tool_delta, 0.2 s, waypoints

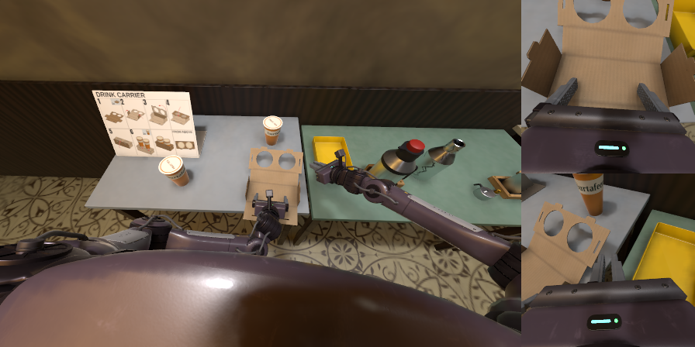R 230 623 445, -41 55 73, 87 -2 50, 11. L 43 693 323, 9 62 78, 99 0 -11, 110. Base. Camera 710, 0 84 54, 100 0 0

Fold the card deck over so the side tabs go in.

R494510516515499491490 L489497505500497501500 B500500500
